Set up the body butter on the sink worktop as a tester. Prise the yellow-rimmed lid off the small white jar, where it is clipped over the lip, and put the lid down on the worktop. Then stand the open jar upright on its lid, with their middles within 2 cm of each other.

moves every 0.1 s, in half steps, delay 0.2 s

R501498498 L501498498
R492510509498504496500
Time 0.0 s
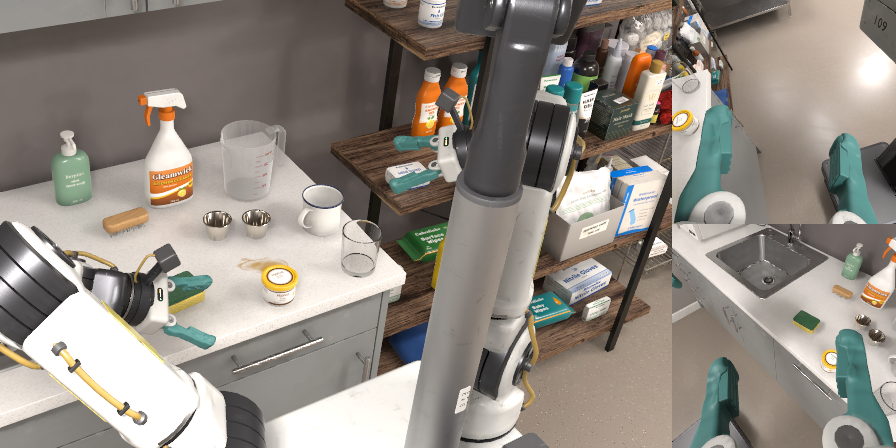C536 R537673528412543519509476597072e562615451 L477705477583544534516540410072e443631401

R477530526492510490500
R462548542486516484500
R454560554484522480500
R448566560483524478500
R447568561483526475500
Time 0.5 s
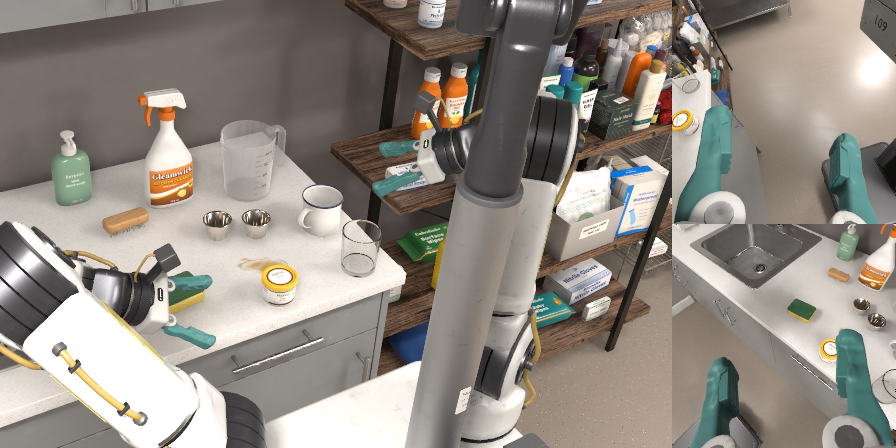C536 R530682537419553523517483597072e564616457 L477705477583544534516540410072e443631401

R448568560483526475500
R448566560482526477500
R448566560482526477500
R448566560483526475500
R448568560483526475500
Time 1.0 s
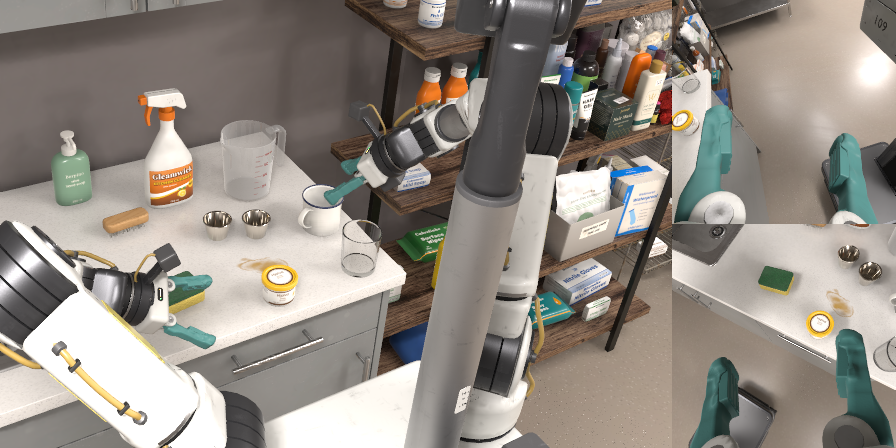C536 R516701553438574527535495594072e565621475 L477705477583544534516540410072e443631401

R447568561484526476500
R449566558484526476500e407554557
R453560553485524479500e392562543
R458550544488520481500e402564533
R465540537489516484500e422564527
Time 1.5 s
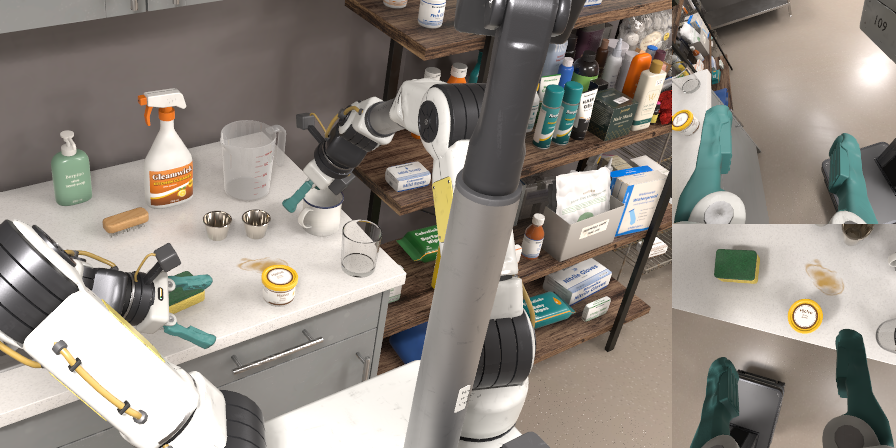C536 R502719569461589524554501584072e546634491 L477705478583544534516540410072e443631401

R479526522493510489500e449548517
R492510509
R500500500
R504498498503502499500
hold
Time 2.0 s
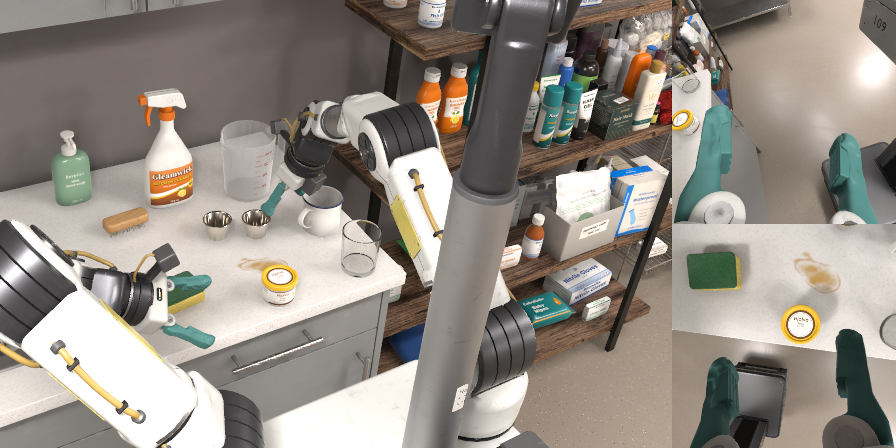C536 R497725575470593522560501580072e535644495 L476705477583544534516540410072e443631401

hold
hold
hold
hold
R503496495 L502498497
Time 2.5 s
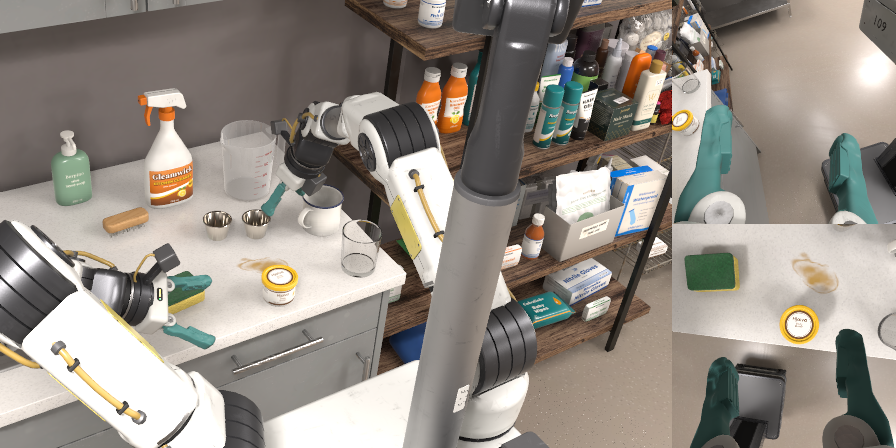C536 R497725575470593523561500579072e534644495 L476705477583544534516540410072e443631401

hold
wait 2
L501500498
R501506498e501512503 L501508498e499510502
R501518498e501524503 L501518498e499522502
R503532499e501538503 L502532497e500536500
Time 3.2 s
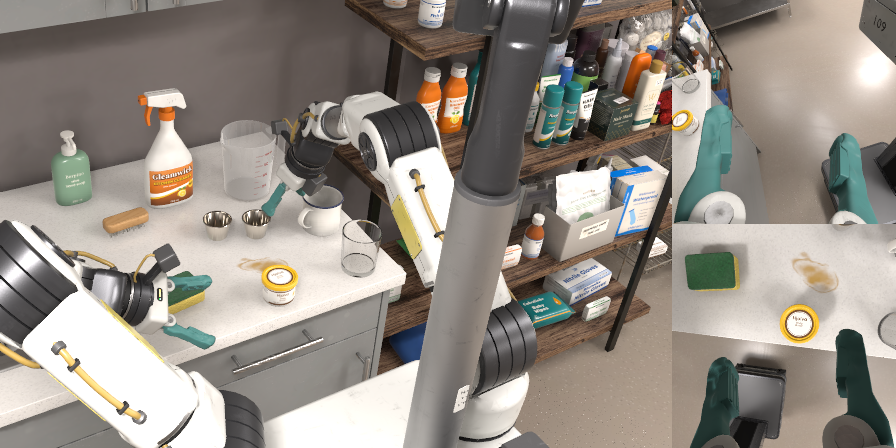C536 R497725574470593523561500579072e535644495 L476706477583544534516540410072e443631401

R503542499e499546502 L501544498e496544502
R501554498e497552505 L501554498e492552505
R501552498e498550503 L503550499e492550505
R502544497e499546502 L504544498e496546502
R502538497e499544502 L502540497e500542500
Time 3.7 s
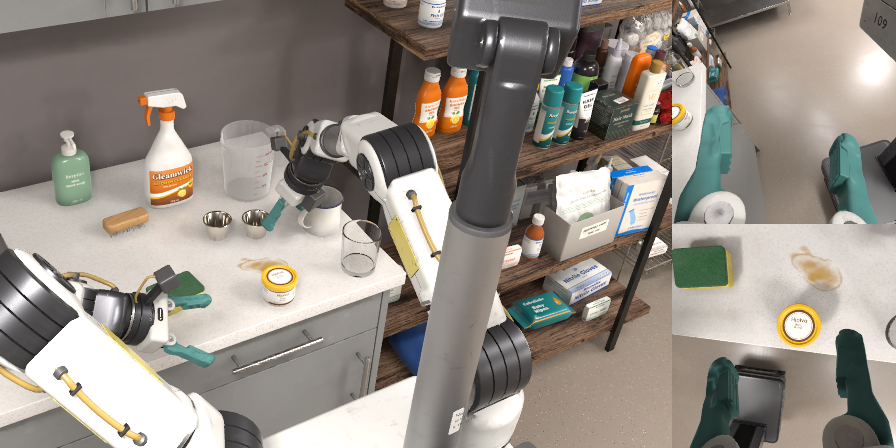C536 R497737575470593523561500579072e534655495 L476717477583544534516540410072e442643401

R502538497e499544502 L502538497e500542500
R502540497e499546502 L501540498e499544502
R501542498e499546502 L501542498e499544502
R501540498e499546502 L501540498e499544502
R501540498e499546502 L501540498e499544502
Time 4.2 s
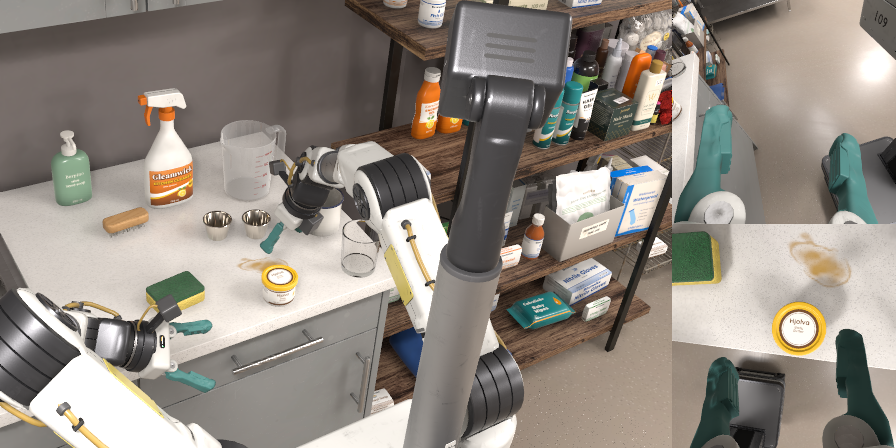C536 R497747574470593523561500579072e534664495 L477727477583544534516540410072e442652401

R501538498e499544502 L501540498e499542502
R501540498e499546502 L501540498e499542502
R501532498e500542500 L501532498e504538498
R501520498e501534498 L501520498e507530497
Re500518500
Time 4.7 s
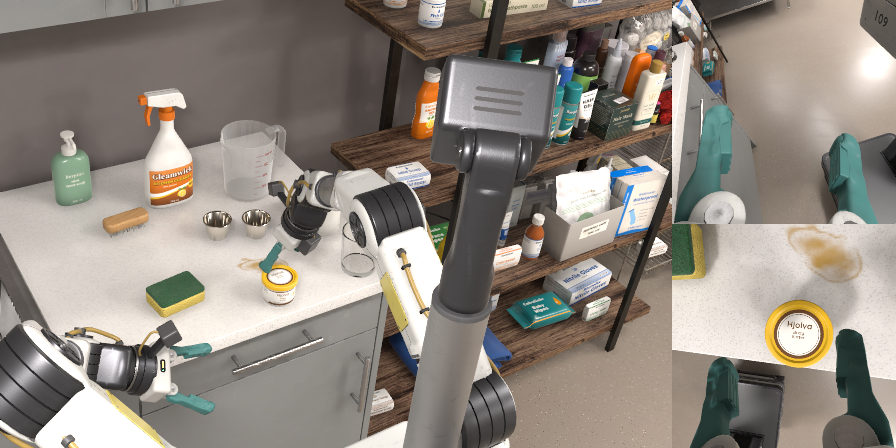C536 R497759574470593523561500579072e534677495 L476739477583544534516540410072e442665401

hold
hold
hold
R501500498 L501500498
R504506500
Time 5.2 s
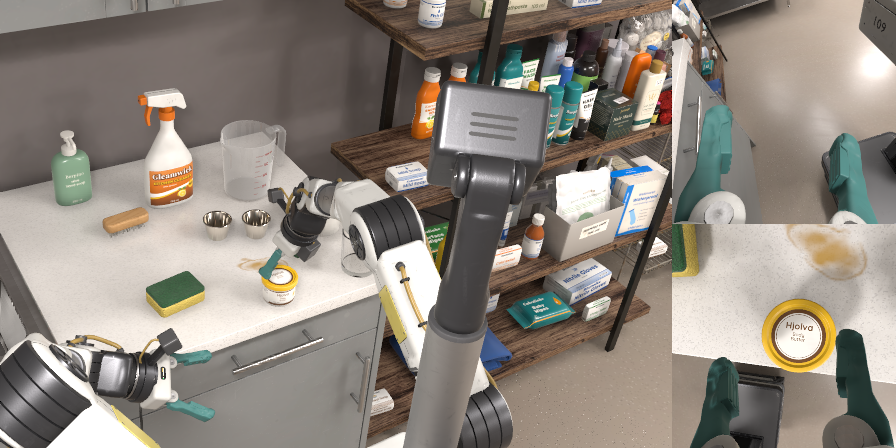C536 R497761574470593523561500579072e535679495 L476741477583544534516540410072e443667401

R513524506499500502500e493518512
R516542512e485532516
R506546513e480538516
R496540510
R492526505
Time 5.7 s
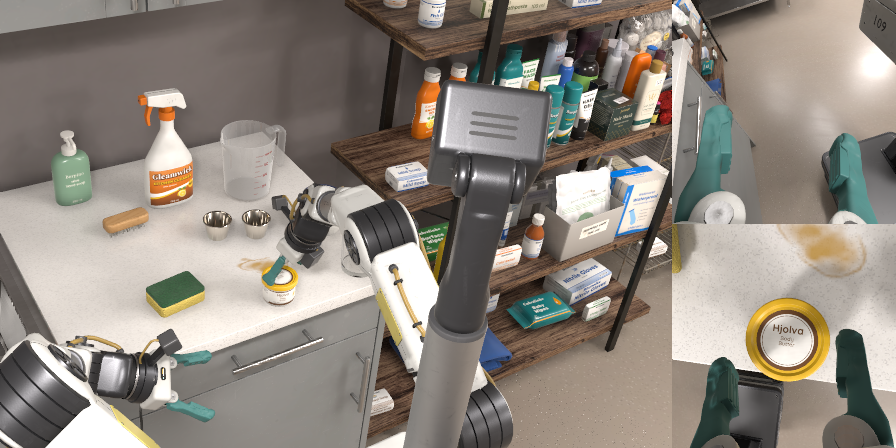C536 R499768577470593522561501579072e532684497 L477741477583544534516540410072e443667401

R497512501
R500504500
R501500498
hold
R501498498500500500460
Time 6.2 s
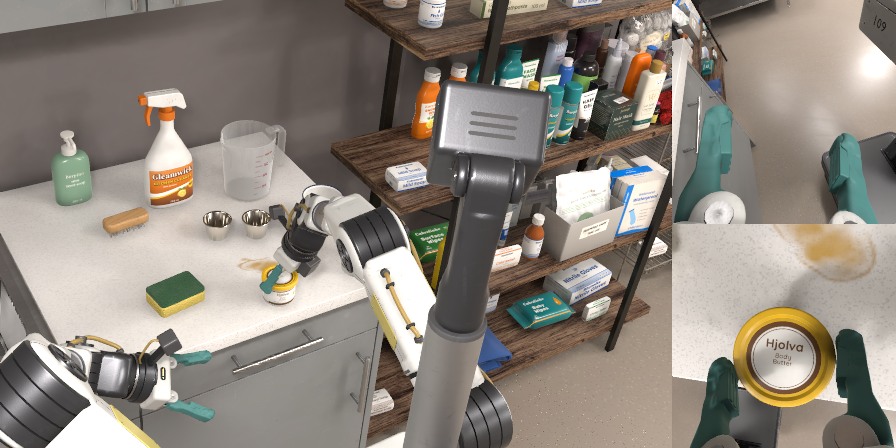C536 R498773578470593522561501579072e531688499 L476741477583544534516540410072e443667400

R501498498500500500460
R501498498500500500460
hold
hold
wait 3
R503470495 L487510518498494496500
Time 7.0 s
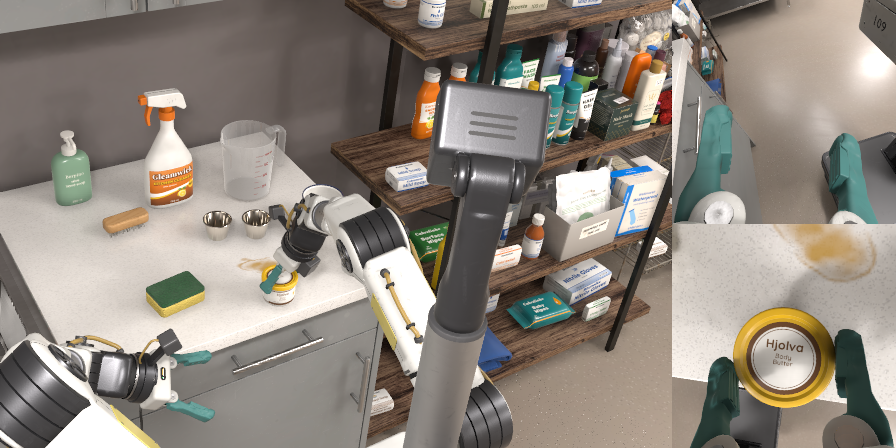C536 R498773578470593522561501579071e531688499 L476741477583544534516540410072e443667401

R504440490501496498500 L468520539493488493500
R488426478501486498500 L453528556490484489500
R467432463500476500500 L445534565487480487500
R453456454500470500500 L443538573487478487500
R445480449500464500500 L442538574487478487500
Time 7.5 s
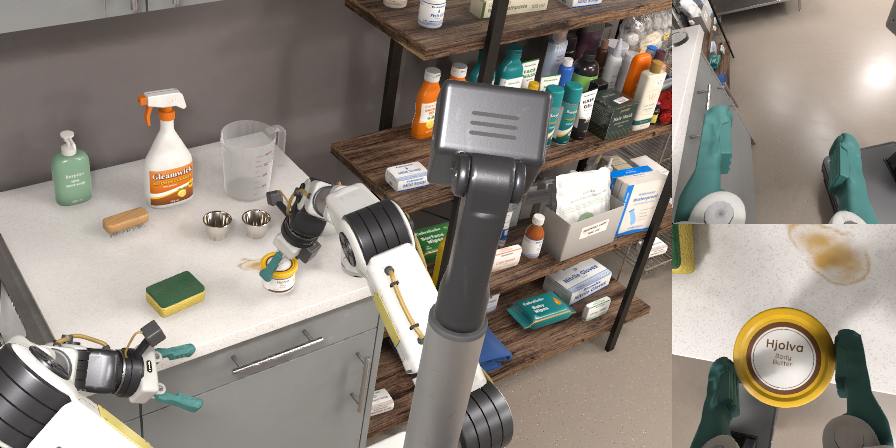C536 R495760574469593520553500585071e532680494 L467747488583540540528532409072e435676408

R440494448500462500500 L440538573487478487500
R440498448500462500500 L440538573485476486500
R441500447499462502500 L440538576485476486500
R443498448499462502500 L443538575487476487500
R444498450500462500500 L450538580487476487500
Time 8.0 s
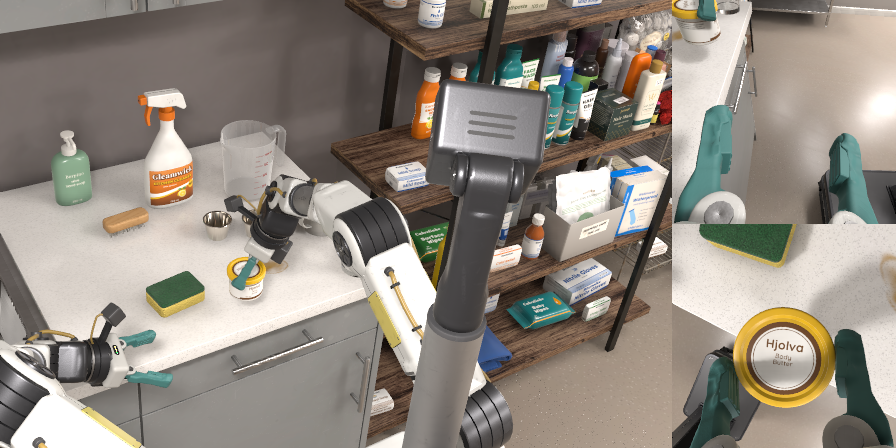C536 R479758560464593509522499598071e529678490 L451757508579535550548515414072e428692421

R442500449500462500500 L463536585489478488500
R447500453500466500500 L491528582492482490500
R452498456499468502500 L516518576493486493500
R461498464499474502500e475518494 L531508560
R472498473500480500500e473518490 L536500541
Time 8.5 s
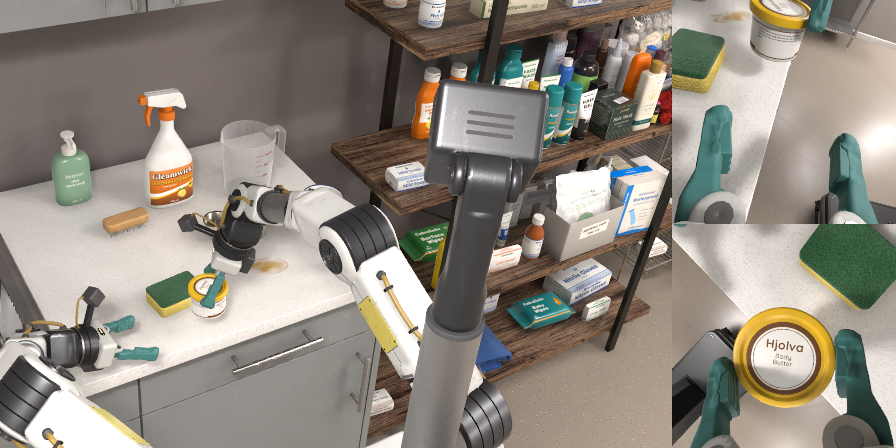C536 R464758548463593496489500599071e524681488 L445766529574533559562500422072e431707436

R483498482500488500500e483514494 L523498519500496500500
L511496505
R502496497 L503496499
hold
hold
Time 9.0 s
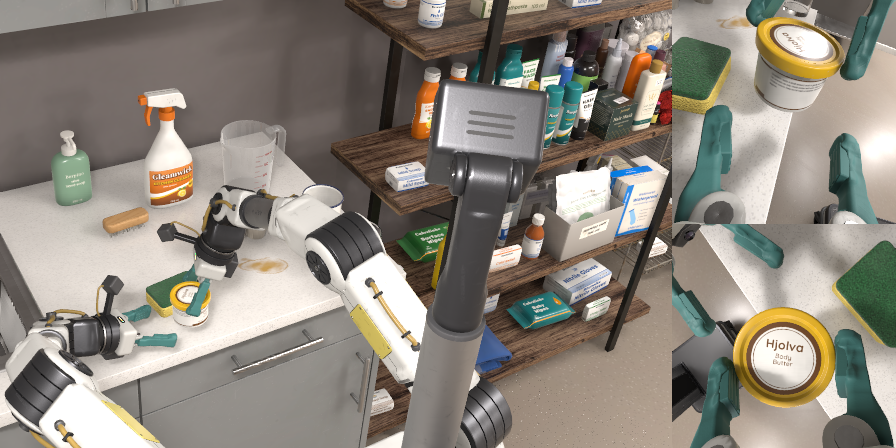C536 R460759544464593492480500598071e521682487 L449767535573533560564500423072e433708440

L519498512
L535496527
L547496534502500501500
L547496534
L539494529
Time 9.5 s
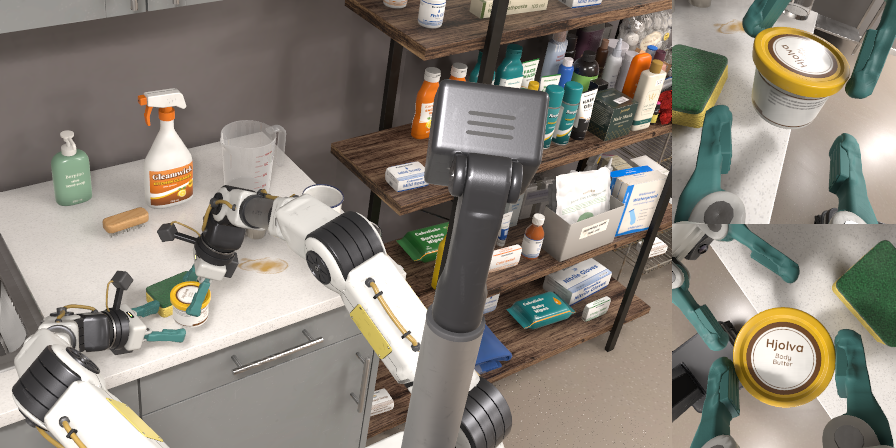C536 R460759544463593492480500598071e521682487 L455766540573533560564500423072e436709443

L529496521
L520498513
L513498506
L506496501
hold
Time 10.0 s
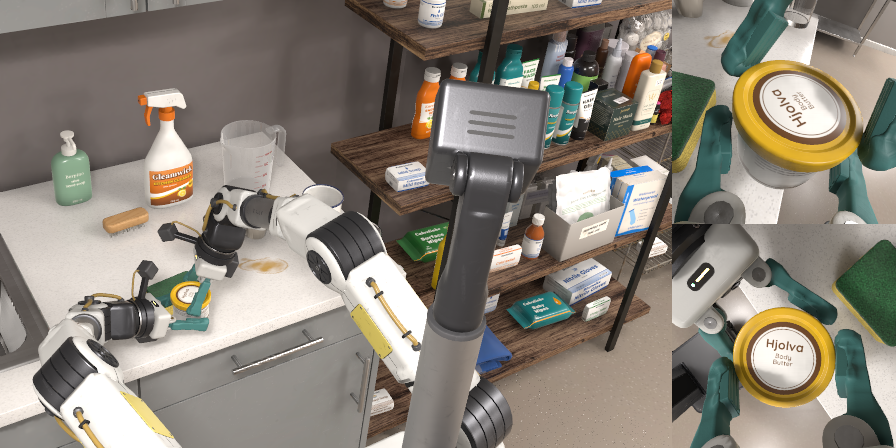C536 R460759544463593492480500598071e521682487 L462766546573533560564500423072e439710447

hold
L501498498500500500460
L501498498500500500460
L502500497500500500460
hold
L502498497500500500460
L501496498500500500490
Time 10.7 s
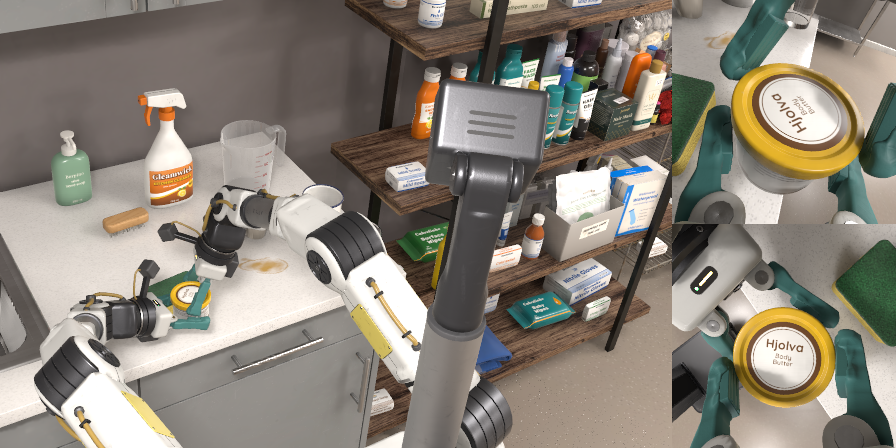C536 R460759544463593492480500598071e521682487 L462766546573533560564500423064e439710447

L503498499500500500490
L503498499500500500490
hold
hold
hold
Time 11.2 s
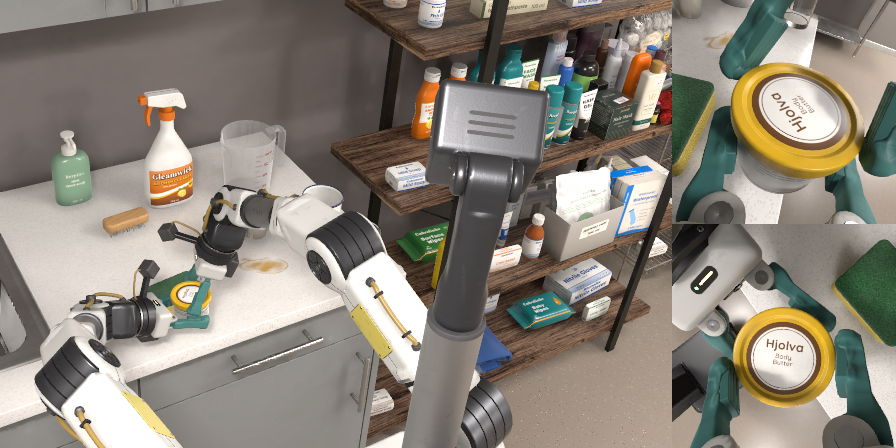C536 R460758544463593492480500598071e521682487 L462766546573533560564500423063e440710447

hold
R501492498
R501486498
R502480497
R502474497 L502502497
R504474498
R503478499
R501478498
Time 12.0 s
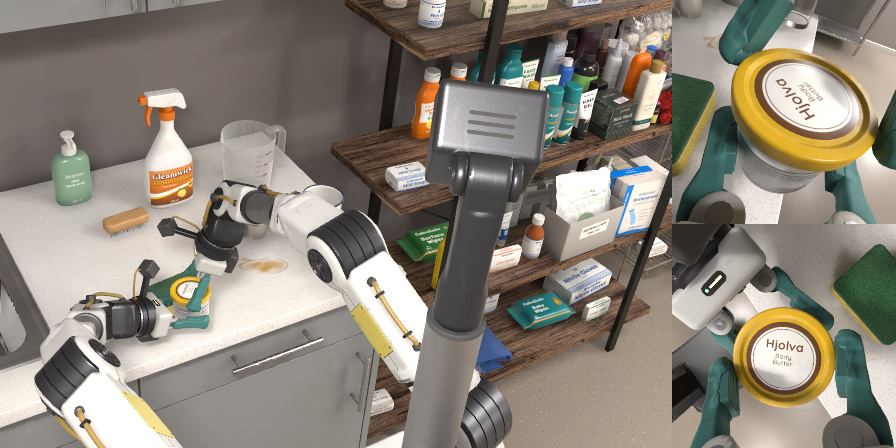C536 R460755544463593493480500598071e521681486 L462766546573533560564500423062e440710447

R501478498
R502486497
hold
hold
hold
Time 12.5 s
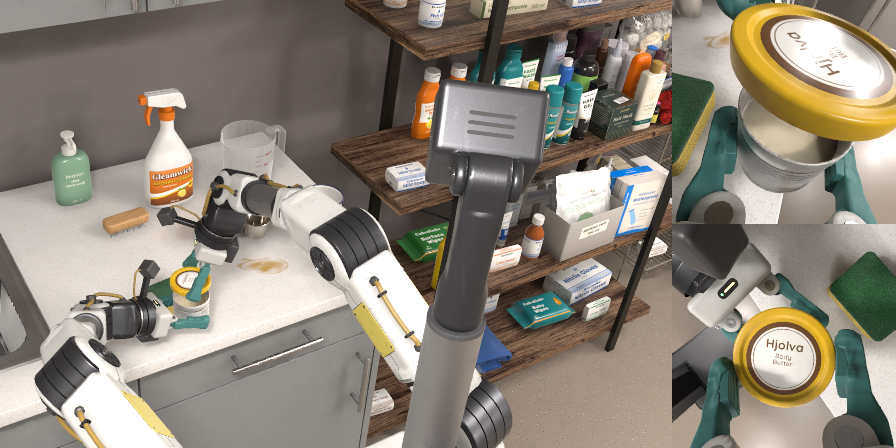C536 R460750544463593493480500598071e522680485 L462766546573533560564500423062e440710447

R517502518500510500500
R533508537500522500500
R547512553502532501500
R553514562502536501500
R557514567500540500500
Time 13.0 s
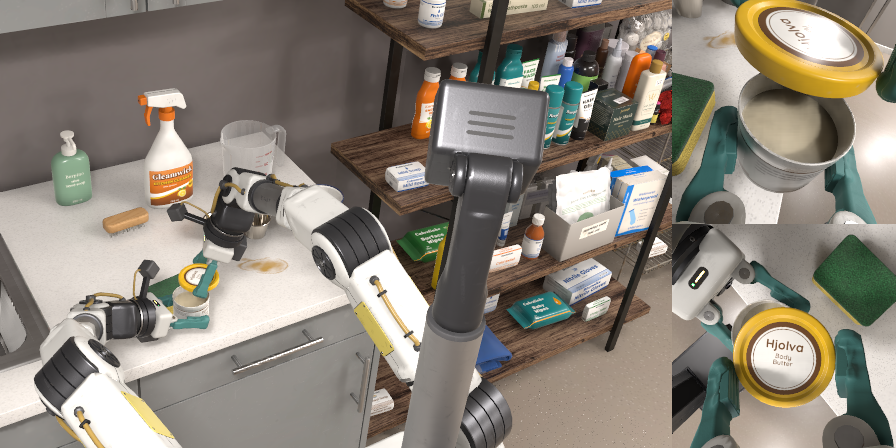C536 R465752551463593498493500600071e523680487 L462766546573533560564500423062e440710447

R557518567500540500500
R556530566502540501500
R554546565502538501500
R544564551500530500500
R531578536500522500500
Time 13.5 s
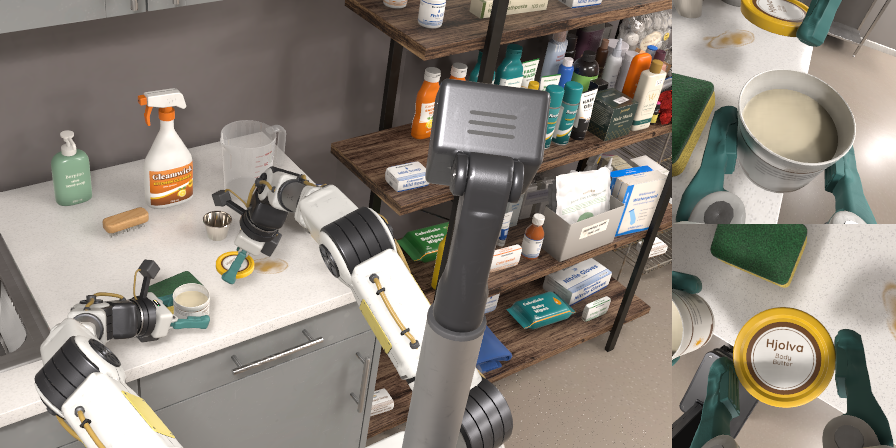C536 R480760570464593511529500596071e525686494 L462766546573533560564500423062e440710447

R517578518503512499500
R507570504
R502554497
R502538497
R502524497
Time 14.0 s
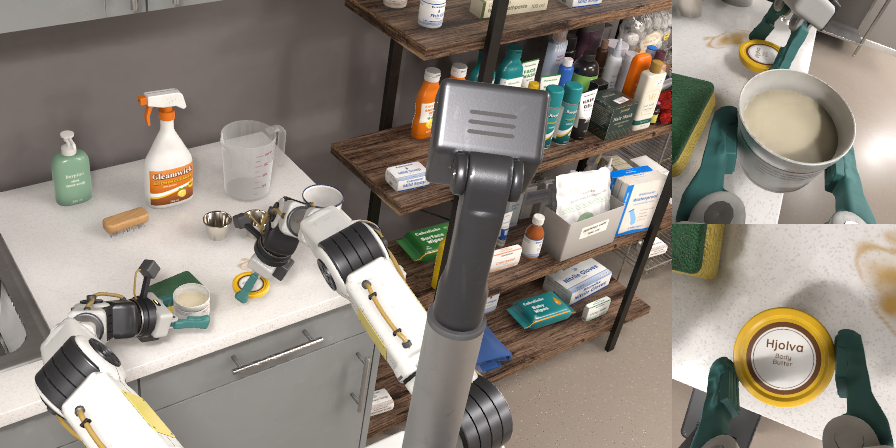C536 R484779575466593515539500592071e525697499 L462766546573533560564500423062e439710447

R500514496500500500510
R500506496
hold
hold
hold
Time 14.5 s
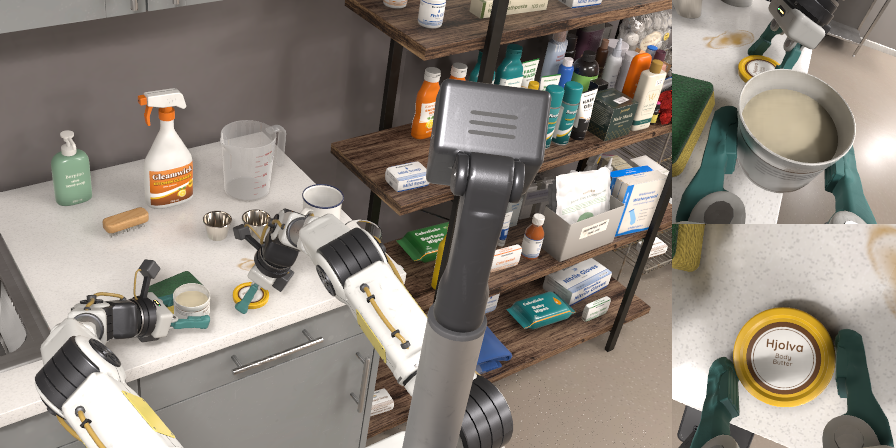C536 R484782575466593515539500592072e525699500 L462766546573533560564500423062e440710447

hold
R509476494 L511498512502490501500
R519452488 L524498529502478501500
R542436479e522434483 L536498544500470500500
R563434471 L542498550500464500500
R572444468 L542498553502462501500
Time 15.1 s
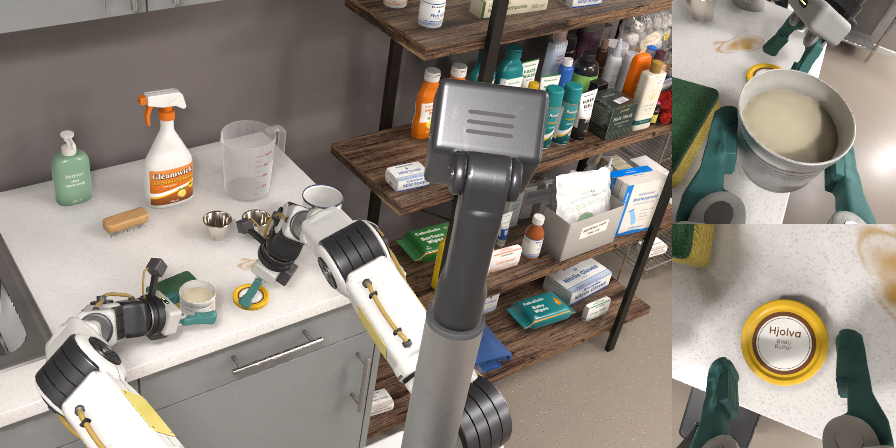C536 R488775573466593515539500592072e527690498 L466766552565533569573500432062e440709448

R570456468 L542500553502460501500
R560468472 L544500554500460500500
R544476478 L545500552500462500500
R527486487 L543500548500466500500e516640501
L532500546501466498500e543646503
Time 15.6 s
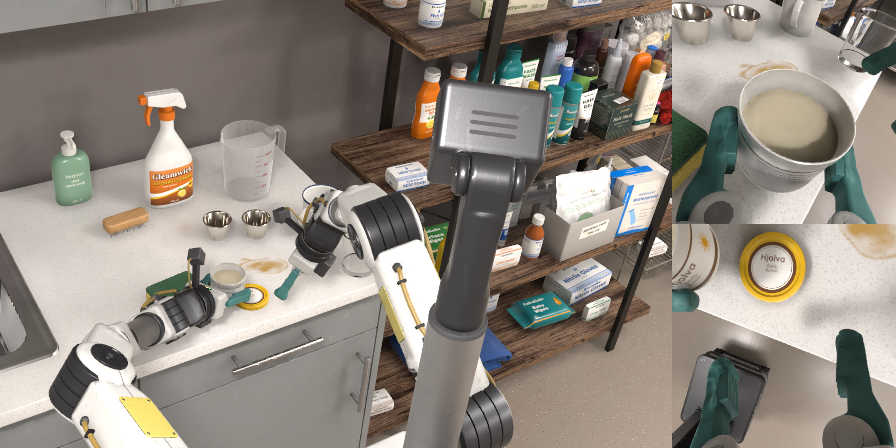C536 R505764566465593515539499592072e535675492 L478767567538533587592501460062e442721451

L520512539503466499500e564614512
L514528530502470501500e570580513
L511538516500482500500e555552511
L506540506
L500530500503496499500
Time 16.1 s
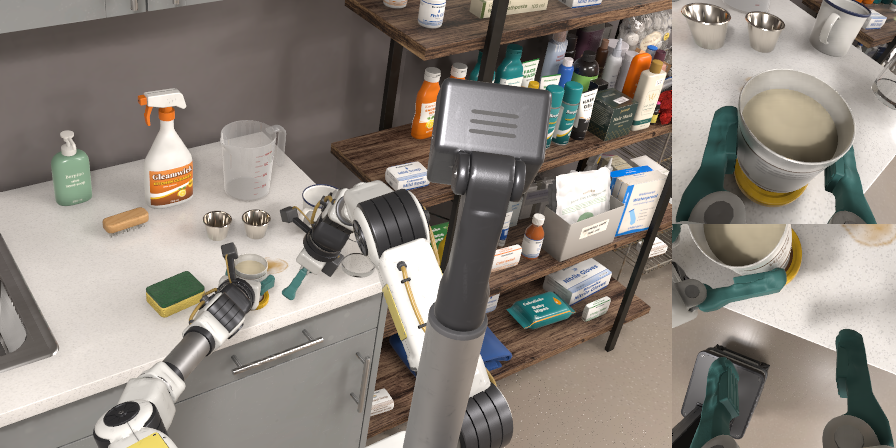C536 R506764566466593515539500592072e535675491 L485773577516533593599501483062e456746453

R498496496 L499518497
L500508496500500500500
hold
hold
hold
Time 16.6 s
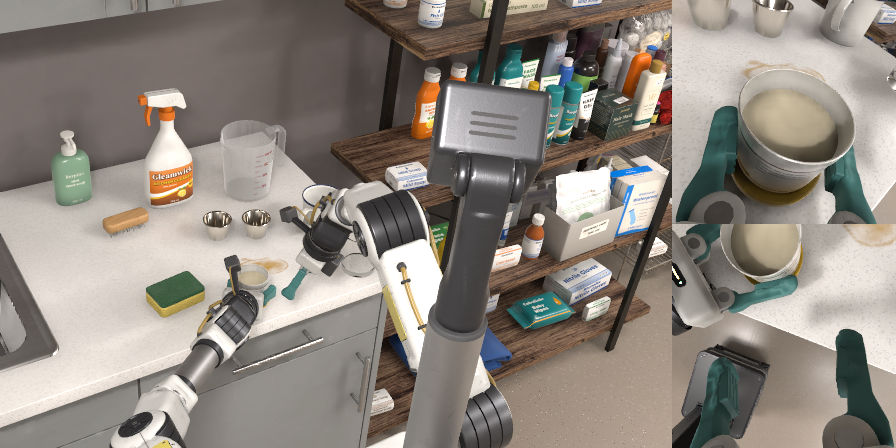C536 R506764566466593515539500592072e535675491 L485777577515532593599500485062e458749453

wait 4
L499500497500500500510
hold
hold
hold
R499496497
hold
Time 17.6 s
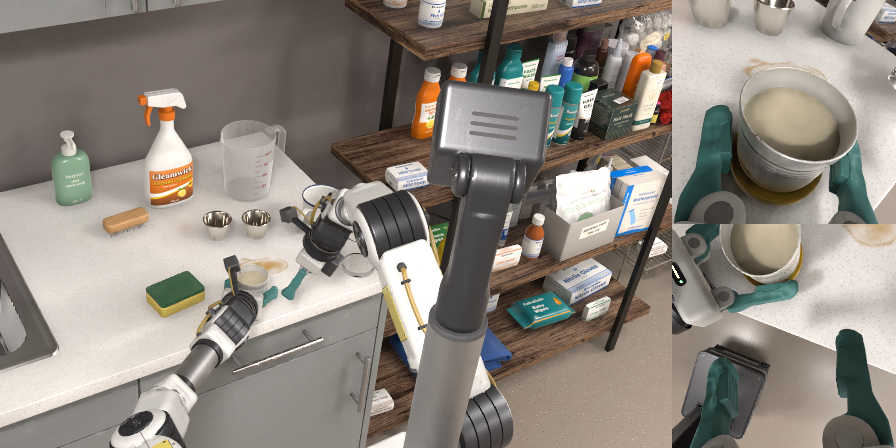C536 R506764566466593515539500592072e535675491 L485778577515533593599500485072e458749453

L499492490
R499498497 L498488480
L495482466e467506477
L491472450e448498467
L490460441e441490463
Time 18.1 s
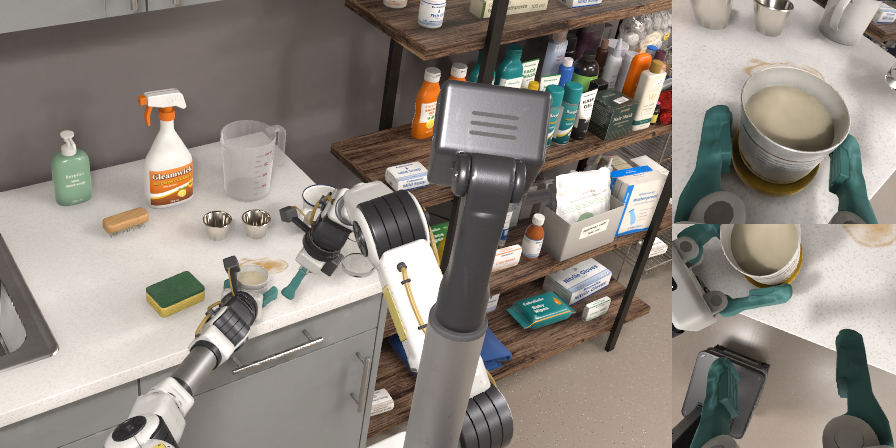C536 R506764566466593515539500592072e535675491 L484776574514533593599500485072e454750450

L491452440e445490460
L494454446500500500500e456490465
L494460456e469496474
L496470472e485500483
hold
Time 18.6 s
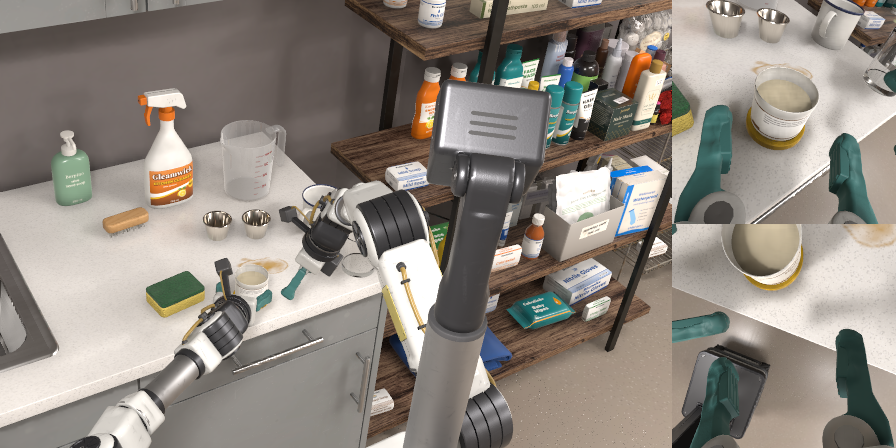C536 R506764566466593515539500592072e535675491 L482765560514532594599500485072e442749440

hold
hold
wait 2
L500496496
L500494496
hold
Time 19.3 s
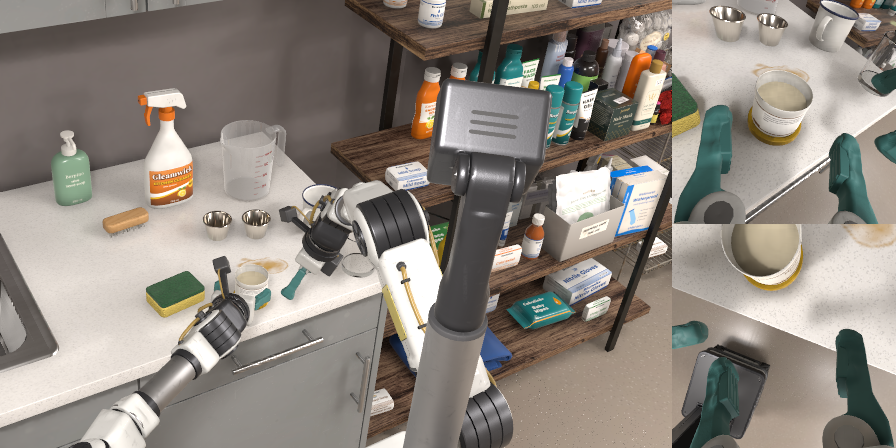C536 R506764566466593515539500592072e535675491 L482764558514532593599500485072e441749439

hold
hold
hold
hold
hold
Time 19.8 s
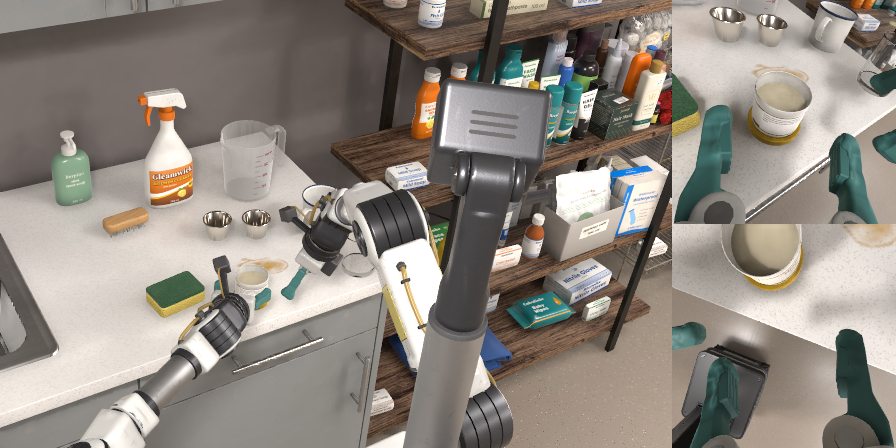C536 R506764566466593515539500592072e535675491 L482763558514533593599500485072e441749439

hold
hold
hold
hold
hold
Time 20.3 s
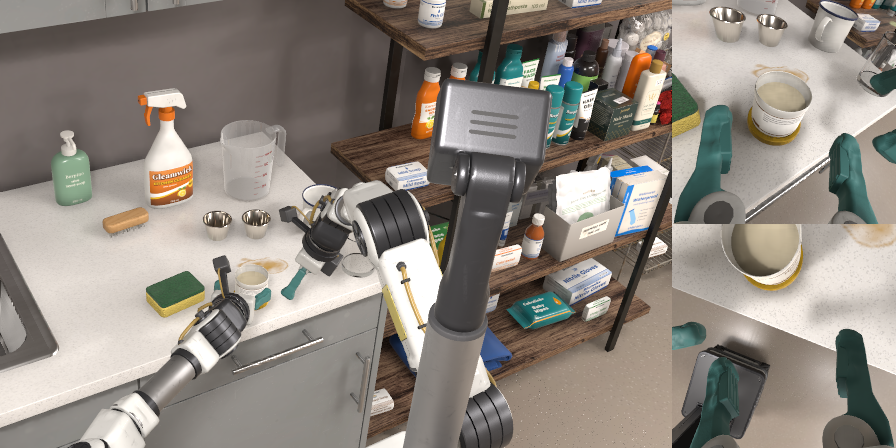C536 R506764566466593515539500592072e535675491 L482763558514533593599500485072e441749439

done
